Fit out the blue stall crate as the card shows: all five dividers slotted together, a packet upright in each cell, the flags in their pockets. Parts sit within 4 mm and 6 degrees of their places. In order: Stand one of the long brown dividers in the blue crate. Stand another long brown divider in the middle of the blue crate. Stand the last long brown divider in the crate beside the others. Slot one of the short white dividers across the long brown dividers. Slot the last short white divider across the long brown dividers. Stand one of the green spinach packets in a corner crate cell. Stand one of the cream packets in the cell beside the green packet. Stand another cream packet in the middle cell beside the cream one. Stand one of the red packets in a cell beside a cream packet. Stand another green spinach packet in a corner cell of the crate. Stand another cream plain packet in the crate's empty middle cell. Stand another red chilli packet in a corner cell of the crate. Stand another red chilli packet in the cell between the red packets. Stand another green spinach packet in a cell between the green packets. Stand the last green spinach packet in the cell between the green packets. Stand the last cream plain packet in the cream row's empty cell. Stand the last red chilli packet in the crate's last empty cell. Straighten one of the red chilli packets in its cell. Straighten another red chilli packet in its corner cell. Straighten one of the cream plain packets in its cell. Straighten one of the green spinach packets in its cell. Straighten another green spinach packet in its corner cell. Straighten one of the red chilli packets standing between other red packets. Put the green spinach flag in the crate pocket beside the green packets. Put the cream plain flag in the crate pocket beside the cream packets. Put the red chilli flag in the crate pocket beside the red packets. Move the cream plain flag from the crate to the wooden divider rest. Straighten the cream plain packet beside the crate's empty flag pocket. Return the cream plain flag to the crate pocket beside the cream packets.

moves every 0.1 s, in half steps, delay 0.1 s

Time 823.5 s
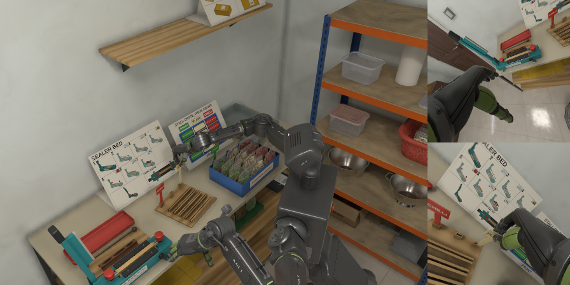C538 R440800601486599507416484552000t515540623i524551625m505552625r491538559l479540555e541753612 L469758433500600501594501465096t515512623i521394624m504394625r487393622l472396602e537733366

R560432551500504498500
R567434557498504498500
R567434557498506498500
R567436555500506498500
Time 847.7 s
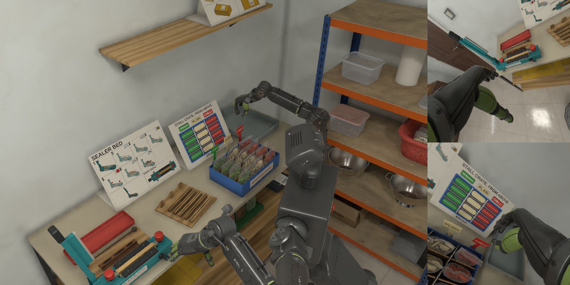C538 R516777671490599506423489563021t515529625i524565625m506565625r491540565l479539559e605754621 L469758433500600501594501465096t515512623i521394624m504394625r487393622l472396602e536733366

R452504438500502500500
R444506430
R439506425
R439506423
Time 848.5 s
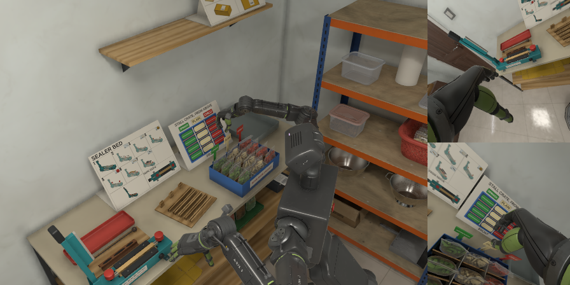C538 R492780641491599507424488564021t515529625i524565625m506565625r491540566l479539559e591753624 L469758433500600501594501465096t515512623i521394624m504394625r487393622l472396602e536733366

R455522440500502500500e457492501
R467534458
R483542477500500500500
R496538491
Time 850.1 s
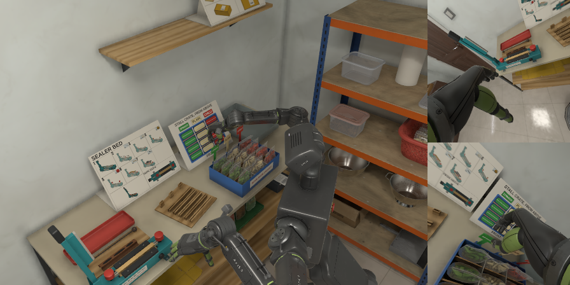C538 R483790629491599507425488565021t515529625i524565625m506565625r491540566l479539559e581753624 L469758433500600501594501465096t515512623i521394624m504394625r487393622l472396602e536734366

R504534501
R500538502502500500500
R496530503
R498516502
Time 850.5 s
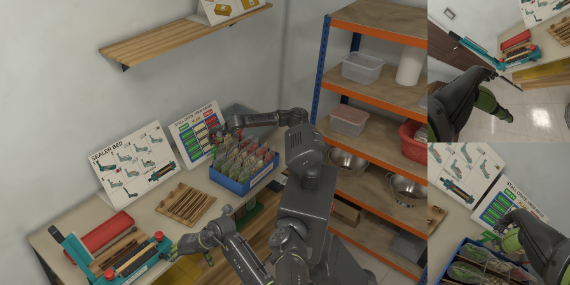C538 R483796629491599508425488565021t515529625i524565625m506565625r491540566l479539559e582755624 L469758433500600501594501465096t515512623i521394624m504394625r487393622l472396602e536734366

R500504500
hold
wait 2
Rt500506500i500495500m500496500
hold
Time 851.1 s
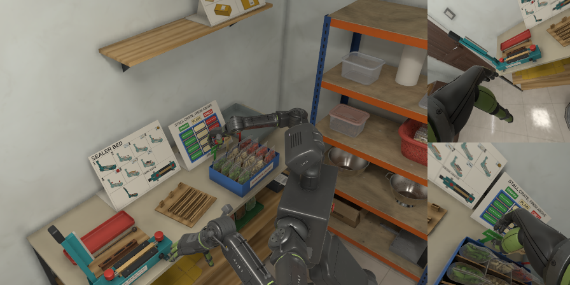C538 R483799630491599508425488565021t515529625i524565625m506565625r491540566l479539559e582755624 L469758433500600501594501465096t515512623i521394624m504394625r487393622l472396602e536734366

Rt500506500i500494500m500495500
Rt500505500i500494500m500495500
Rt500505500i500494500m500495500
Rt500505500i500494500m500495500
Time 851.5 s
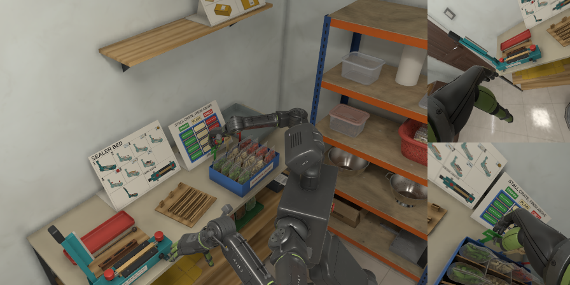C538 R483799630491599508425488565008t515535625i524558626m506560625r491540566l479539559e582755624 L469758433500600501594501465096t515512623i521394624m504394625r487393622l472396602e536734366

Rt500506500i500494500m500495500
Rm500495500
Rt501508497i499495498m500497498
Rt503524489i496488494m499491494r499500498l500500498
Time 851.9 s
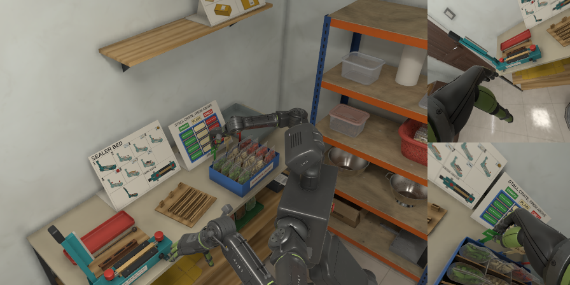C538 R483798630491599508425488565000t515539626i525553627m506555626r491540566l479539559e582755624 L469758433500600501594501465096t515512623i521394624m504394625r487393622l472396602e536734366

Rt505537480i495482491m499485491r500500497
Rt506539477i494479490m499482490r500500497l501500497
Ri496478489r500500497
Rm502484490r500500497l501501498
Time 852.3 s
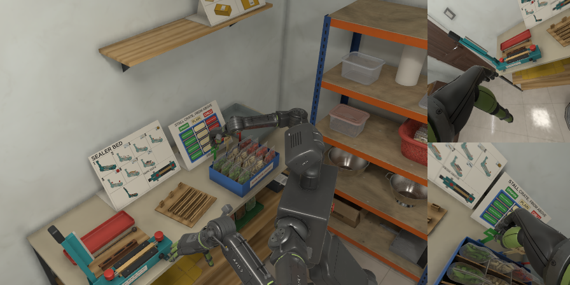C538 R483799630491599508425488565000t514542624i522554626m502553624r490540563l479539557e582755624 L469758433500600501594501465096t515512623i521394624m504394625r487393622l472396602e536734366

Rr500500497l501501498
hold
Rt505537478r500501497l500500498
Rr500497499
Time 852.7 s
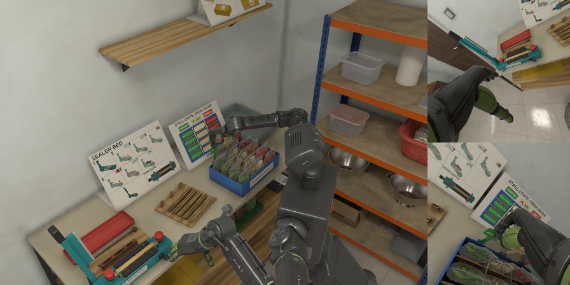C538 R483799630491599508425488565000t515542624i523553626m507553625r490540560l479540554e582755624 L469758433500600501594501465096t515512623i521394624m504394625r487393622l472396602e536734366

hold
hold
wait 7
R500498500
R500496500498500498500
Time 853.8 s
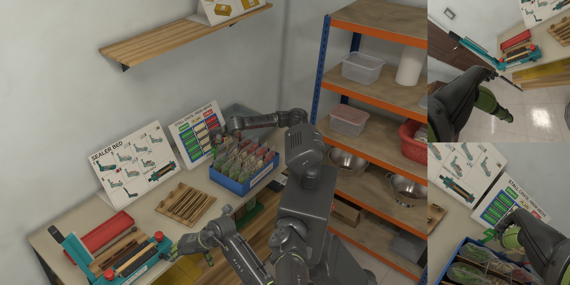C538 R483799630491599508425488565000t515542624i523553626m507553625r491538559l479540553e582755624 L469758433500600501594501465096t515512623i521394624m504394625r487393622l472396602e536734366

R498496500
R498496502498500498500
R498498502
R498500500500500498500
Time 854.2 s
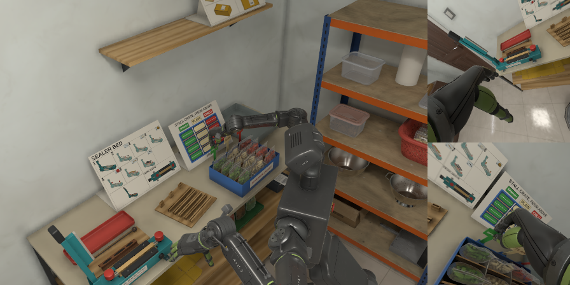C538 R482798630492599507425490565000t515542624i523553626m507553625r491538559l479540553e581755624 L469758433500600501594501465096t515512623i521394624m504394625r487393622l472396602e536734366

hold
hold
hold
Rt502520491i498489495m499491495
Rt499500500i500499500m500499500
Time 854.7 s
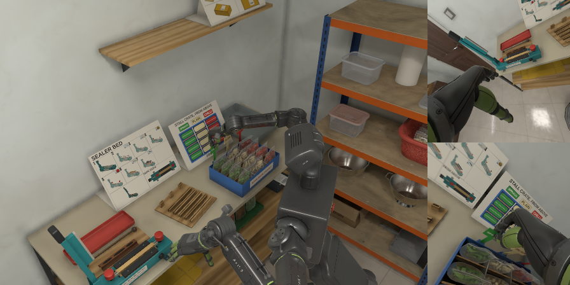C538 R482799630493600507425490565000t515542624i523553626m507553625r491538559l479540553e580755624 L469758433500600501594501465096t515512623i521394624m504394625r487393622l472396602e536734366

Rt500498500i500502500m500502500
Rt500497500i500504500m500504500
Rt500491499i501513500m500511499r500500502l500500502
Rt500488499i500512499m499512500l500500503
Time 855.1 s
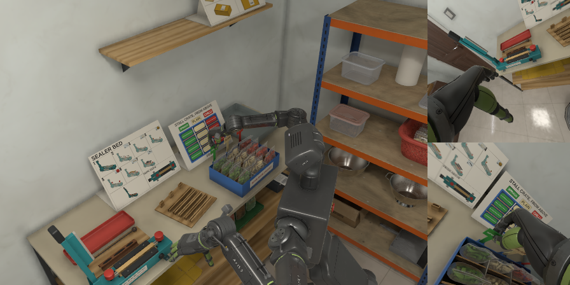C538 R482799630493600507425490565004t515538624i523556626m507557625r491537559l479540553e580755624 L469758433500600501594501465096t515512623i521394624m504394625r487393622l472396602e536734366

Rt500491500i500507499m499506501r500502504l500500503
Rt500497501i500501500r500501503l500500503
Ri500499500
Rt500501500r500500502l500500502
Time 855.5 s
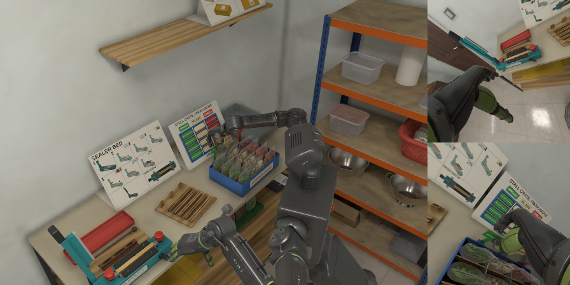C538 R482799630493600507425490565022t515528624i524566626m507565625r491539563l479540557e580755624 L469758433500600501594501465096t515512623i521394624m504394625r487393622l472396602e536734366

R500482500
R500456500r500501501
R502434500r499502502l500499501
R502424500
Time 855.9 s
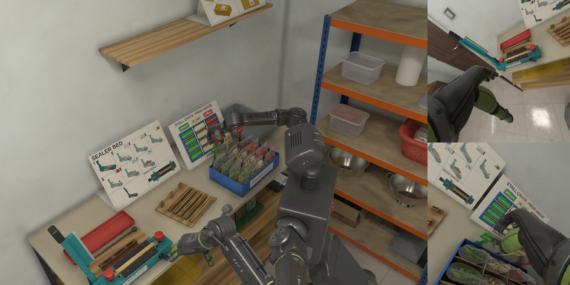C538 R482792630493600507425490565021t515529624i524565625m507565625r491539565l479540559e580754624 L469758433500600501594501465096t515512623i521394624m504394625r487393622l472396602e536734366

R502428500e489478498
R500440498e489480498
R500460500e496486499
R502482500
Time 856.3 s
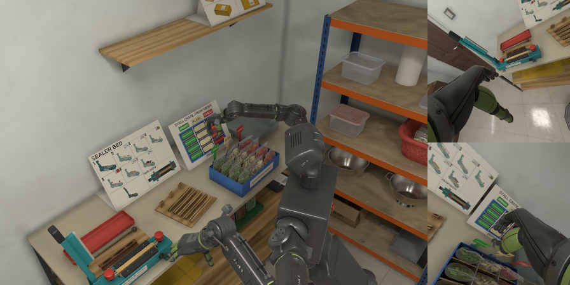C538 R482778630493600507424490565021t515529624i524565625m506565625r490540566l478539559e578750624 L469758433500600501594501465096t515512623i521394624m504394625r487393622l472396602e536733366

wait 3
R500498500
hold
hold
R519504523
R540510547500500502500
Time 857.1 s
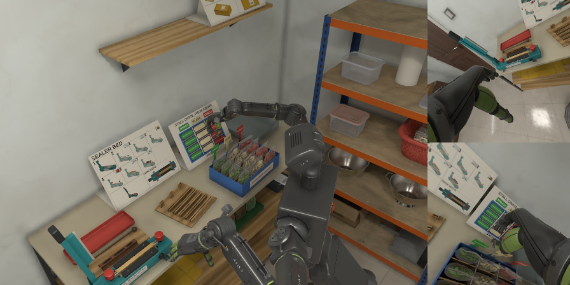C538 R482777630493600507425490565021t515529624i524565625m506565625r490540566l478539559e578749624 L469758433500600501594501465096t515512623i521394624m504394625r487393622l472396602e536733366

R557514566
R562516573500500502500
R557526566500500502500
R546536552500500502500
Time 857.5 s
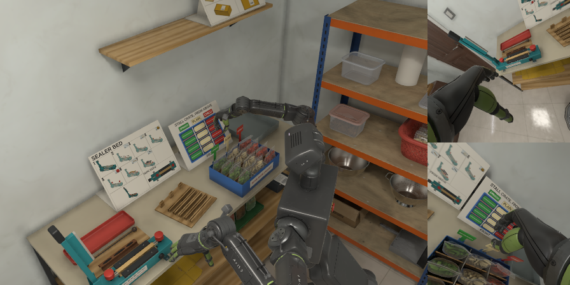C538 R493780643492599507425489565021t515529624i524565625m506565625r490540566l478539559e590752624 L469758433500600501594501465096t515512623i521394624m504394625r487393622l472396602e536733366

R527544529
R508544511
R500526500
hold
